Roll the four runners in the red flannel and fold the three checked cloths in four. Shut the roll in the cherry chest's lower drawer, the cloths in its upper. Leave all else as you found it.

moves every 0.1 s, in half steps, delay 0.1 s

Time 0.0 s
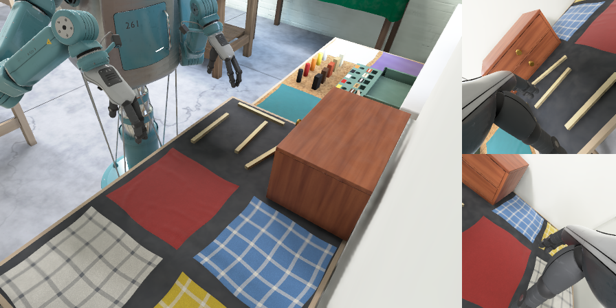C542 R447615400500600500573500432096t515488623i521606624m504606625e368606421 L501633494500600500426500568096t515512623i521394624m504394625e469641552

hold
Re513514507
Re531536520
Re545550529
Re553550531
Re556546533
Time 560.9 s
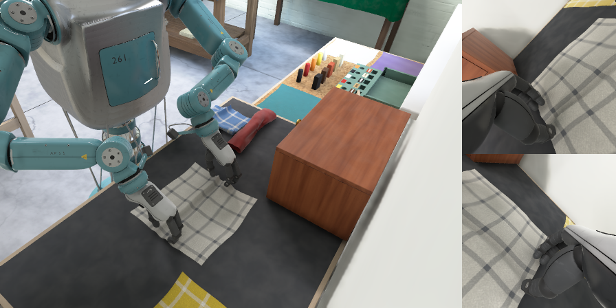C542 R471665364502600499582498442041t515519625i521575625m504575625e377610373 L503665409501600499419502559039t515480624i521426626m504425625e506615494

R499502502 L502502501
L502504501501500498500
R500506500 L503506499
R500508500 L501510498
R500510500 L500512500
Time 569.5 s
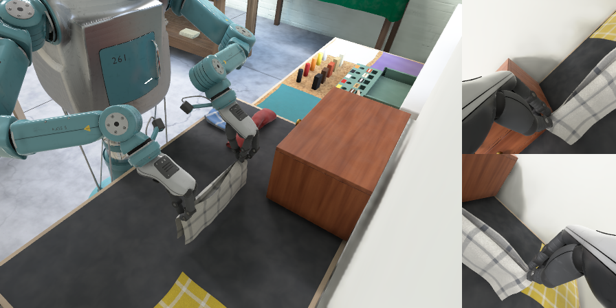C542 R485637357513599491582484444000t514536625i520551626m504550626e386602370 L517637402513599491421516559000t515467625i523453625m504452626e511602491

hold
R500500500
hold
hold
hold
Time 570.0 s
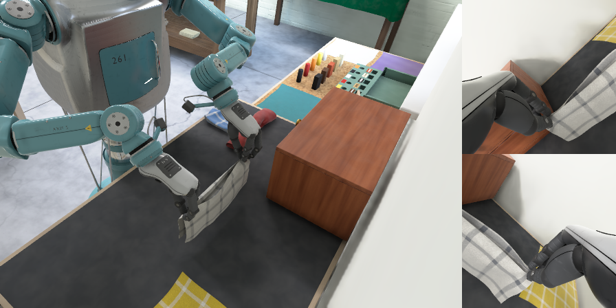C542 R486636356515598490581482444000t514536625i520551626m504550626e387602370 L518636401513599489421517558000t515467625i523453625m504452626e511602492

hold
hold
hold
hold
hold
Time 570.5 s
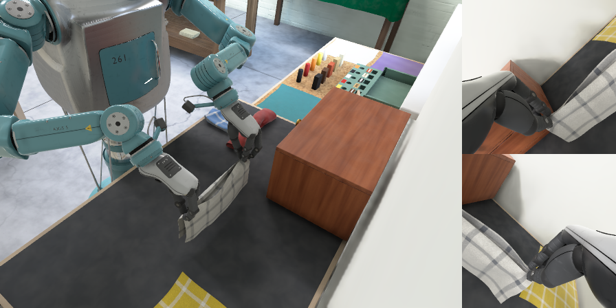C542 R486636356515598490581482444000t514536625i520551626m504550626e387602370 L518636401513599489421517558000t515467625i523453625m504452626e511602492

hold
hold
hold
hold
hold
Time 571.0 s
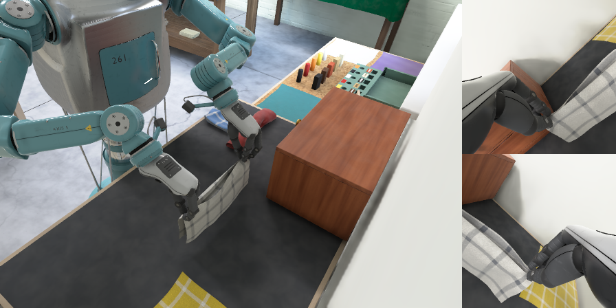C542 R486636356515598490581482444000t514536625i520551626m504550626e387602370 L518637401513599489421517558000t515467625i523453625m504452626e511602492

hold
hold
hold
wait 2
R497506503498500499500 L497506503501500498500
R493514508497500497500 L494514506499500497500
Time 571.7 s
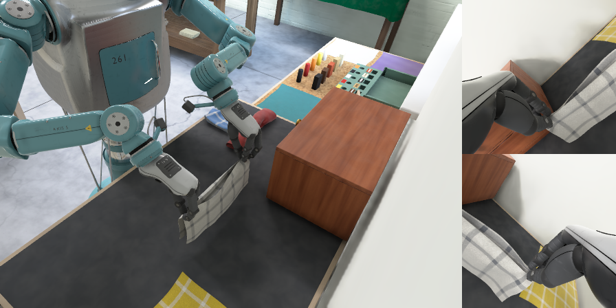C542 R486636356515598490581482444000t514536625i520551626m504550626e387602370 L518636401513599489421517558000t515467625i523453625m504452626e511602492

R489524513496500494500 L489524513496500494500
R485530518496500492500 L485532518494500492500
R479536522494500492500 L479536522494500492500e505522521
R473536522494500492500 L474534525494500492500
R469536527494500492500 L469534527494500492500
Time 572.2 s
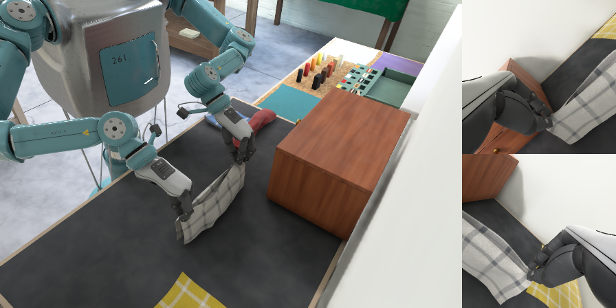C542 R483643360520597486580476445000t514536625i520551626m504550626e381606372 L515643405519597486422523558000t515467625i523453625m504452626e512607495

R467534528494500492500 L466534530494500492500
R464534530494500492500 L466534530494500492500
R464534530494500492500 L464534530494500492500
R464534530494500492500 L464534530494500492500
R466532530494500492500 L464534530494500492500e491524514
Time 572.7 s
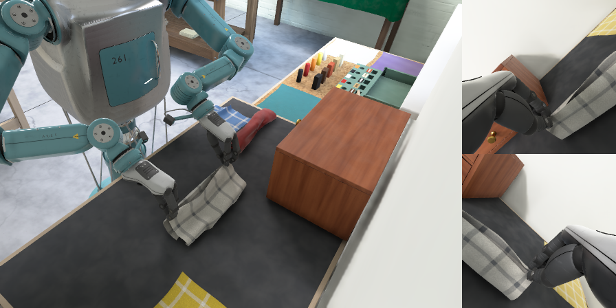C542 R474652367527594481578467446000t514536625i520551626m504550626e370611375 L507652412526594480424533556000t515467625i523453625m504452626e511615500

R467532528494500492500 L467532528494500492500e492520512
R465530528494500492500 L467530528494500492500e490522509
R465530528496500494500 L467530528496500494500
R467528527496500494500 L467528528496500494500
R469526527496500494500e475502510 L467526527496498494500
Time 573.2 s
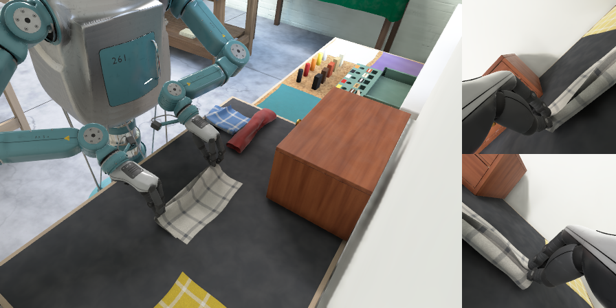C542 R465660375534591476575458448000t514537625i520551626m504550626e361614379 L498660420533591475427541554000t515466625i523453625m504452626e508622504

R470522525496500494500 L468522525496498494500
R471516522 L471516522
R472514518 L474514519499500497500
R475510517498500499500 L475510517
R478510515 L475508517e492508499
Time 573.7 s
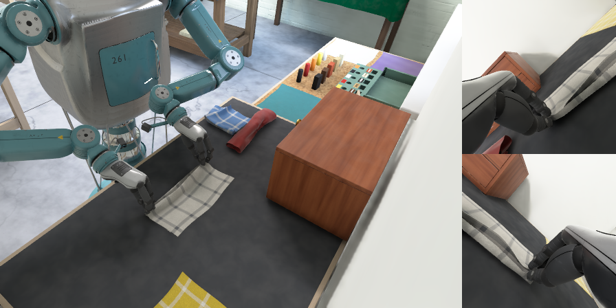C542 R458665381538589474573454450000t514537625i520551626m504550626e355615381 L490665426537589472428546552000t515466625i523453625m504452626e505627505

R483508513 L483506513501500498500e497504497
R488506509501500498500 L489504507
L494504504
R497502501500500500500
hold
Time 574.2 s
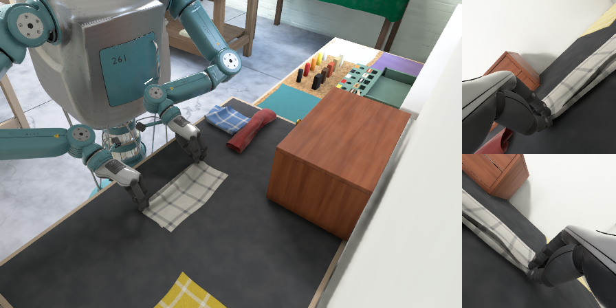C542 R454667384539588473573453450000t514537625i520551626m504550626e352614382 L486666429538588472429547552000t515466625i523453625m504452626e503628505

hold
hold
hold
hold
R501498498t502515495i500490496m501496498 L503500499t501484495i498508496m501505497
Rt502507497i500498499m500503499 Lt501491497i499499500m500497499
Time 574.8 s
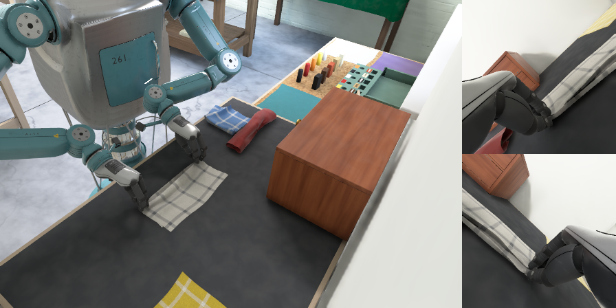C542 R454667384539588473573453450000t514537625i521551626m504550626e352615382 L486666429538588473429547552000t515466625i523452625m504452626e503629505

R503498499t501496499i500512501m500512500 L503498499t500501499i499487502m500486501
R503498499t501491500i500514500m500515500 L503498499t500506499i499486500m500482500
R503496497t500489500i500515499m500512500 Lt500508500i499480500m500485499
Rt500493500i500508499 L503498499t500506500i500487499m500493499
Ri500503500m500502500 Li500493500
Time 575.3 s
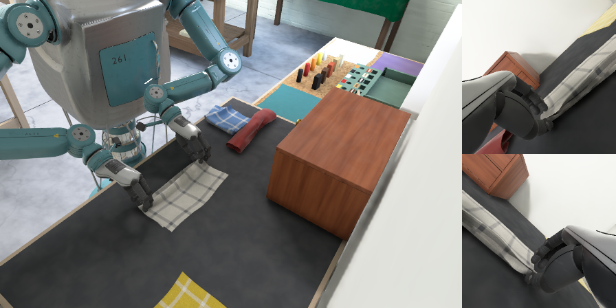C542 R454666383539588473573453450022t515529624i521565625m504566625e352614382 L486666429538589473429547552021t515471624i521437625m504434625e503628505

Lm500501500
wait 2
R497500503 L496500501
R492500506501500503500 L490500505501500503500
R485500512502500505500 L483500511502502505500
R480498514504498506500 L482498515504502506500
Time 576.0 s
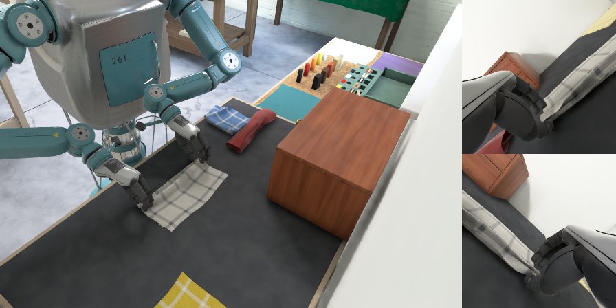C542 R453666384538589473573454450024t515527624i521566626m504567625e352614382 L485666429537589473428546553024t515473624i521433626m504434625e503629505

R483490511507496511500 L485490512507504509500
R490480505511494517500 L489478507512506515500
R498466499512490521500 L499466502515510518500e523476502
R503460497514484522500 L506460496516514521500e531468502
R507464498510478519500 L512464491514522515500
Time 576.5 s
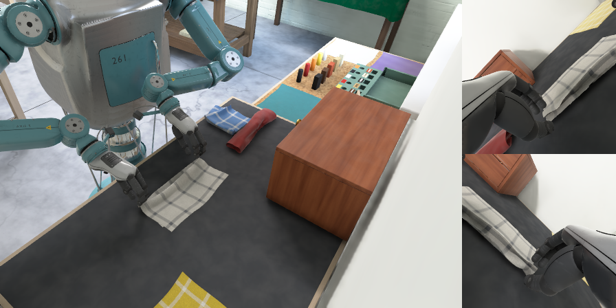C542 R450662386528594482580466451024t515527624i521566626m504567625e351607379 L482662432526594479427533560024t515473624i521433626m504434625e505627506

R509470499507472515500 L515470488511528510500
R511476498504468512500 L517476487508532507500
R512478496503466510500 L518478485505534504500
R511480498502466507500 L518480485505536504500
R511480498502464507500 L518480485505536504500
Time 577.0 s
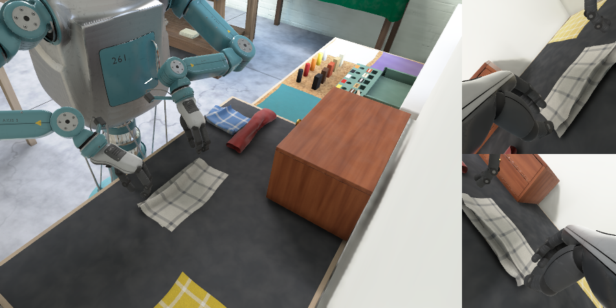C542 R452654386518598493594481472024t515527624i521566626m504567625e351598375 L485654429513598484443520579024t515473624i521433626m504434625e515618510

R514482496502464507500 L518480485505534504500e531458520
R514480496501466509500 L518480485505534504500
R511482500501466509500 L519482483505534504500
R510484501502464507500 L519484483503536503500
R508488503502464505500 L516486480504536501500
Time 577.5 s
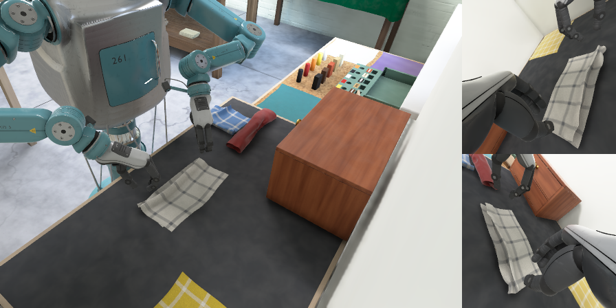C542 R455649386512599499599488503024t515527624i521566626m504567625e355594373 L490649425505599486470514594024t515473624i521433626m504434625e522608515

R505490504501464504500 L516490478504534499500
R504492506499464504500 L514494477506536500500
R504494508499464504500 L514494477506536502500
R503496510499464504500 L514494477504536501500e504464482
R502496507499464504500 L514494477504534499500
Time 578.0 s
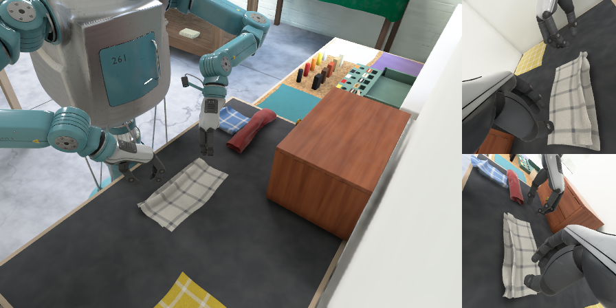C542 R456647387508600502593492535024t515527624i521566626m504567625e360595371 L493647419500600490503510599024t515473624i521433626m504434625e525599514

R504494508499466502500 L514494477504534499500
R504494508499468502500e525502494 L512496479504532499500
R502496505499474502500 L510496482504524499500
R501498504499484502500 L506496489502516501500
R499500502499492502500 L502498494500510500500
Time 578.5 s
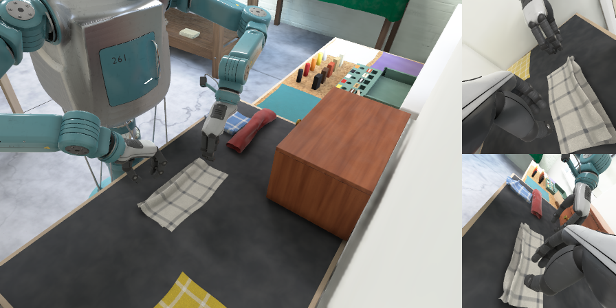C542 R457645389505600503579494561024t515527624i521566626m504567625e366596370 L497645414498600495531506595024t515473624i521433626m504434625e524594508

hold
hold
hold
R503502503500506500500t500501500i500499500
R504504506500512500500t500505499i500496499m500498499
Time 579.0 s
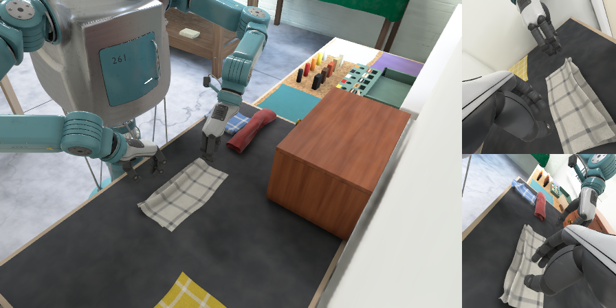C542 R457645389504600503577495564024t515527624i521566626m504567625e368596370 L497645413498600495535506593024t515473624i521433626m504434625e524594507

R508508507500522500500t500502500i500497500m500498500
R510510508500530500500t500501500m500499500
R513512511500534500500t500505499i500497499m500498500
R512512513500534500500t500499500i500499500m500499500
R512512515500534500500t500503499i500497499m500498499
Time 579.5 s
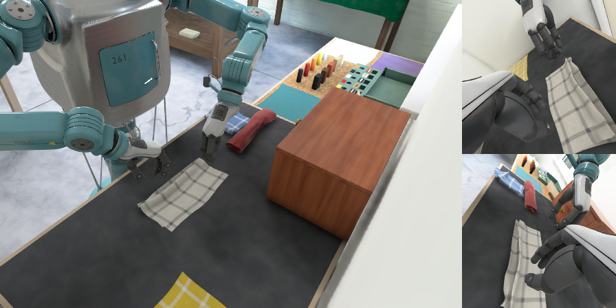C542 R459647391504600502589495546018t515531624i521563625m504565625e366596370 L497645413498600495535506593024t515473624i521433626m504434625e524594507

R512512513500534500500t500498501i500501500m500499500
R514512514500534500500t500501500i500499500
R514512514500534500500t500505499i500497499m500498500
R514512514500536500500t500500501i500501501m500500501
R514512514499536502500t500502500i499500500m500499500
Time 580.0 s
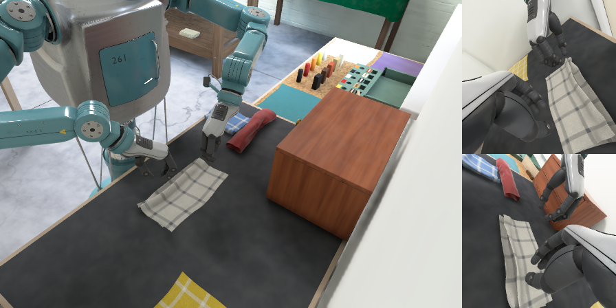C542 R463651395504600501599496517014t515533623i521560625m504563625e368599371 L497645413498600495535506593024t515473624i521433626m504434625e524594507

R515512512499536502500t500497501i500503501m500501500
R513512511500534500500e524522504
R512512513500534500500e526522505
R514512514500536500500
R514514514500536500500
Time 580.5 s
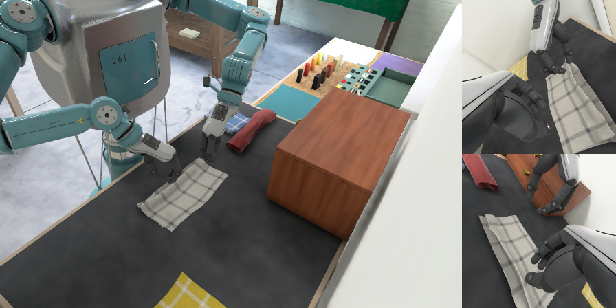C542 R467654398504600500599496484016t515531624i521563625m504563625e374606372 L497645413498600495535506593024t515473624i521433626m504434625e524594507

R512516513500534500500
R511526512499534502500
R509532512499534502500
R507534509499528502500
R506532506499520502500
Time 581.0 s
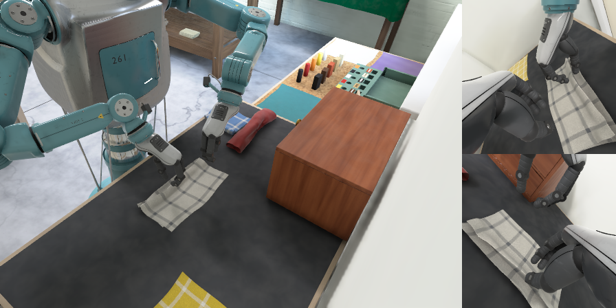C542 R470660401503600499588497454017t515531624i521563625m504563625e383616376 L497645413498600495535506593024t515473624i521433626m504434625e524594507

R502528505499512502500
R501522503
R500516500500500500500
R500510500
hold
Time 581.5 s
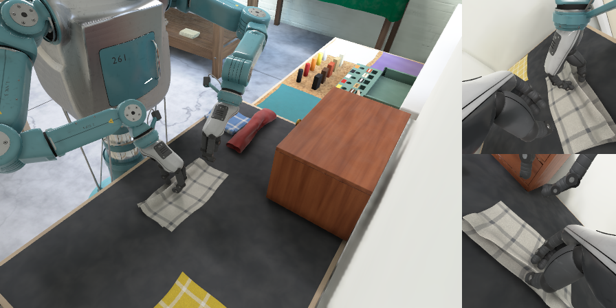C542 R470666402501600499583498445017t515531624i521563625m504563625e385620379 L497645413498600495535506593024t515473624i521433626m504434625e524594507

R500502500
hold
hold
Rt500503500i500497500m500498500
Rt500505500i500495500m500495500
Ri500495500
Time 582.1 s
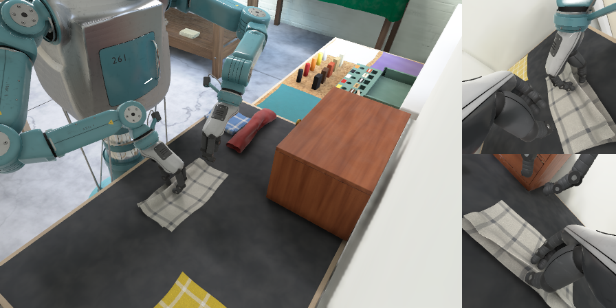C542 R470667402502600498584498445014t515532624i521561626m504562625e385621379 L497645413498600495535506593024t515473624i521433626m504434625e524594507

Rt500504500i500494500m500495500
Rt500504500i500494500m500495500
Rt500504500i500494500m500495500
Rt500504500i500494499m500495500
Rt500504500i500494499m500495500
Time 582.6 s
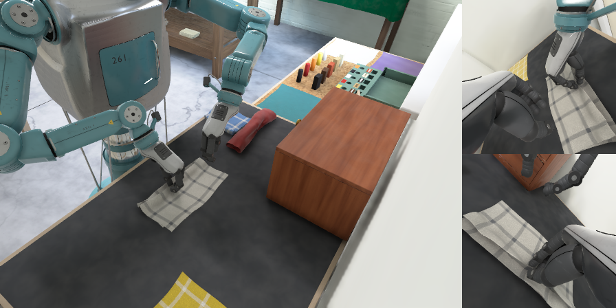C542 R470667402502600499584498445000t516539624i521553626m504554625e385621379 L497645413498600495535506593024t515473624i521433626m504434625e524594507

Rt500505500i500494499m500495500
Rt500507499m500494499
Rt500506498m500499499
Rt501511496i498492497m500497498
Rt501516494i498489496m501496497
Rt502518494i498488496m501495498
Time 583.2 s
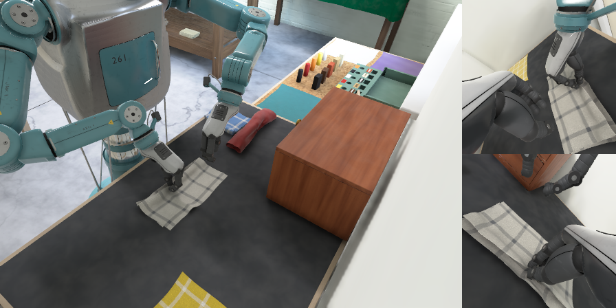C542 R471667402502600499584498445000t515539625i521551626m504550625e385621379 L497645413498600495535506593024t515473624i521433626m504434625e524594507

hold
R498502499
Rt502517494
R499502502
R499502502
hold
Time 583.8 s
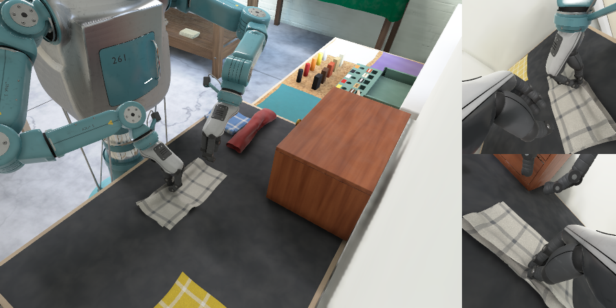C542 R470667402502600498584498445000t515539625i521551626m505550626e385621379 L497645413498600495535506593024t515473624i521433626m504434625e524594507

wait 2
R498498499
R497494501
R497490501501500498500
R497486501
R497484503499500497500
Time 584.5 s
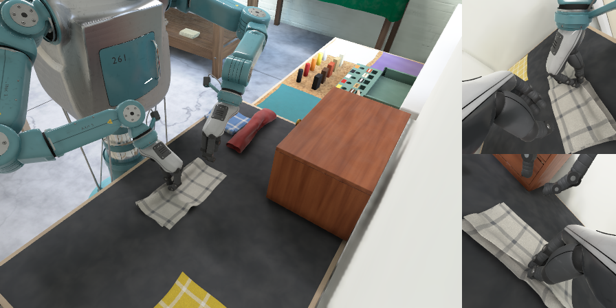C542 R470666402502600499584498445000t515539625i521551626m505550626e384620379 L497645413498600495535506593024t515473624i521433626m504434625e524594507

R496484505497500497500
R494486506497500497500
R492490506497500497500
R494492506499500497500e497494497
R496494505e499494496
